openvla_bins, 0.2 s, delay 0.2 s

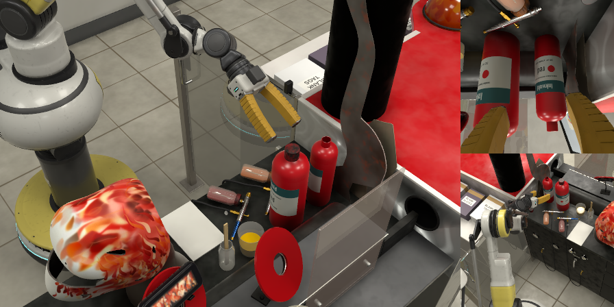R 127 -54 1275, 58 81 -9, 68 -43 59, 73. Camera 1050, -2 -70 -71

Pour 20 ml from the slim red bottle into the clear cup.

143 132 125 128 147 129 167
